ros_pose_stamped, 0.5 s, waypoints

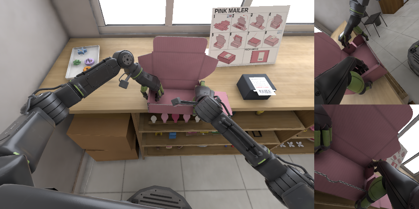R 527 -104 844, 28 -2 -96, 96 -8 28, 96, tips 15 -12 121, 21 110 121, 3 131 113, -12 110 120, -28 107 100. L 528 99 835, 0 1 -100, -7 100 1, 27, tips 15 -28 124, 21 -70 125, 4 -70 124, -12 -69 122, -27 -68 110. Base. Head 8 53. Camera 93 11 1370, 60 8 -80, 14 -99 0
right_pose: {position: {x: 0.5267, y: -0.1040, z: 0.8438}, orientation: {x: 0.727, y: 0.672, z: 0.094, w: 0.103}}
right_gripper: {position: 0.0960}
right_thumb: {thumb_x: 0.0151, thumb_y: -0.0120, thumb_z: 0.1213}
right_index: {index_x: 0.0207, index_y: 0.1098, index_z: 0.1212}
right_middle: {middle_x: 0.0028, middle_y: 0.1306, middle_z: 0.1126}
right_ring: {ring_x: -0.0125, ring_y: 0.1103, ring_z: 0.1201}
right_little: {little_x: -0.0280, little_y: 0.1074, little_z: 0.1002}
left_pose: {position: {x: 0.5281, y: 0.0990, z: 0.8346}, orientation: {x: -0.034, y: 0.999, z: 0.006, w: 0.000}}
left_gripper: {position: 0.0273}
left_thumb: {thumb_x: 0.0145, thumb_y: -0.0278, thumb_z: 0.1239}
left_index: {index_x: 0.0215, index_y: -0.0703, index_z: 0.1254}
left_middle: {middle_x: 0.0041, middle_y: -0.0699, middle_z: 0.1242}
left_ring: {ring_x: -0.0122, ring_y: -0.0692, ring_z: 0.1217}
left_little: {little_x: -0.0272, little_y: -0.0680, little_z: 0.1096}
base: {forward: 0.0000, left: 0.0000, turn_left: 0.000}
head: {pan: 0.141, tilt: 0.924}

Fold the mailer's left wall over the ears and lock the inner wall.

right_pose: {position: {x: 0.5243, y: -0.1050, z: 0.8304}, orientation: {x: 0.730, y: 0.675, z: 0.072, w: 0.080}}
right_thumb: {thumb_x: 0.0155, thumb_y: -0.0114, thumb_z: 0.1218}
right_index: {index_x: 0.0207, index_y: 0.1099, index_z: 0.1211}
right_middle: {middle_x: 0.0037, middle_y: 0.1141, middle_z: 0.1207}
right_ring: {ring_x: -0.0125, ring_y: 0.1153, ring_z: 0.1171}
right_little: {little_x: -0.0280, little_y: 0.1124, little_z: 0.0972}
left_pose: {position: {x: 0.5276, y: 0.0949, z: 0.8268}, orientation: {x: -0.041, y: 0.999, z: 0.002, w: 0.000}}
left_gripper: {position: 0.0408}
left_thumb: {thumb_x: 0.0148, thumb_y: -0.0199, thumb_z: 0.1249}
left_index: {index_x: 0.0205, index_y: -0.0774, index_z: 0.1254}
left_middle: {middle_x: 0.0041, middle_y: -0.0738, middle_z: 0.1252}
left_ring: {ring_x: -0.0122, ring_y: -0.0741, ring_z: 0.1217}
left_little: {little_x: -0.0272, little_y: -0.0753, little_z: 0.1095}
base: {forward: 0.0000, left: -0.0001, turn_left: 0.000}
head: {pan: 0.143, tilt: 0.922}
